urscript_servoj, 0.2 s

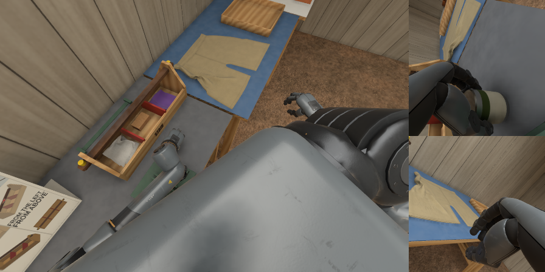R joints -56 21 27 100 -39 21 75, 232 -584 167, 46 -16 -87, 83 -28 49, 20, tips 16 28 124, 25 65 125, 6 65 124, -13 40 66. L joints 17 16 -74 87 -18 -48 21, 433 -98 51, 40 20 -90, -45 89 -1, 53, tips 17 -10 124, 27 -79 125, 6 -80 125, -13 -40 66. Torso joints 823. Base. Head -36 64. Camera 100 -36 757, 35 -26 -90, -58 -81 0
servoj([-0.9697, 0.3596, 0.4650, 1.7394, -0.6763, 0.3667, 1.3046]) # right
rq_move(201) # right
set_thumb([0.016, 0.028, 0.124]) # right
set_index([0.025, 0.065, 0.125]) # right
set_middle([0.006, 0.065, 0.124]) # right
set_ring([-0.013, 0.040, 0.066]) # right
servoj([0.3047, 0.2736, -1.2841, 1.5256, -0.3077, -0.8298, 0.3647]) # left
rq_move(113) # left
set_thumb([0.017, -0.010, 0.124]) # left
set_index([0.027, -0.079, 0.125]) # left
set_middle([0.006, -0.080, 0.125]) # left
set_ring([-0.013, -0.040, 0.066]) # left
set_torso([0.823])
set_base([0.000, 0.000, 0.0000])
set_head([-0.6246, 1.1186])

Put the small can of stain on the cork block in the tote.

set_index([0.025, 0.065, 0.124]) # right
set_middle([0.006, 0.064, 0.124]) # right
rq_move(130) # left
set_thumb([0.017, -0.016, 0.123]) # left
set_index([0.026, -0.076, 0.124]) # left
set_middle([0.006, -0.076, 0.124]) # left
set_ring([-0.013, -0.040, 0.067]) # left
set_base([0.000, 0.000, -0.0001])
